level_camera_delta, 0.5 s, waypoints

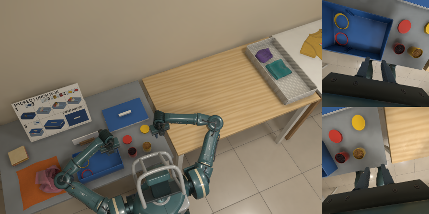R -23 1608 803, 0 100 0, 92 0 38, 32. L -303 1608 691, 0 100 0, 93 0 38, 33. Base. Camera 2601, -1 85 53, 100 1 0

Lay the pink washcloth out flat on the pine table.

R500500500 L500500500 B500591499
